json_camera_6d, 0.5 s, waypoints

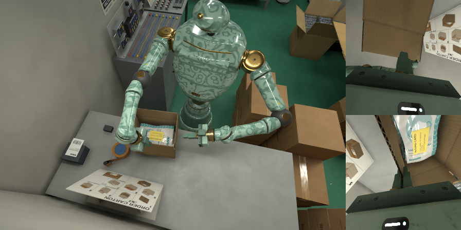R -127 155 940, 38 36 85, 15 -93 32, 3. L 68 115 953, -95 8 31, -9 87 -49, 0. Base. Camera 1148, -2 -49 -87
{"right": {"position": [-0.127, 0.155, 0.940], "rotation": [-0.914, -0.005, 0.405, 0.149, -0.934, 0.325], "gripper": 0.003}, "left": {"position": [0.068, 0.115, 0.953], "rotation": [0.311, 0.489, 0.815, -0.092, 0.869, -0.486], "gripper": 0.000}, "base": [0.000, 0.000, 0.000]}

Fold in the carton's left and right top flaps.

{"right": {"position": [-0.127, 0.146, 0.944], "rotation": [-0.918, 0.009, 0.396, 0.159, -0.907, 0.390], "gripper": 0.040}, "left": {"position": [0.068, 0.114, 0.953], "rotation": [0.311, 0.489, 0.815, -0.092, 0.869, -0.486], "gripper": 0.000}, "base": [0.000, 0.000, 0.000]}
